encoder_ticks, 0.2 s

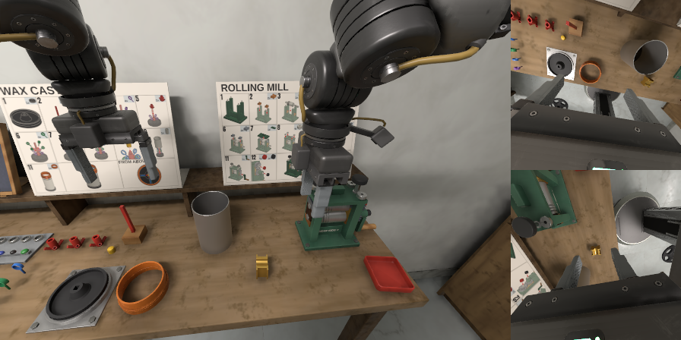R joints 149 19 -117 115 -61 48 -85, 412 -144 259, -1 0 -100, -100 0 1, 55. L joints 148 21 -127 97 -75 51 154, 486 227 293, 0 0 -100, 0 -100 0, 110. Torso joints 599. Base. Camera 140 -9 498, 85 -8 -52, -10 -100 0
3746,2269,718,3359,1352,2598,1081,55,3737,2291,607,3151,1192,2631,3805,110,599,0,0,2048

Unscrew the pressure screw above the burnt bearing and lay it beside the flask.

3730,2274,726,3333,1312,2592,1397,55,3737,2290,607,3150,1191,2632,3804,110,598,0,0,2048
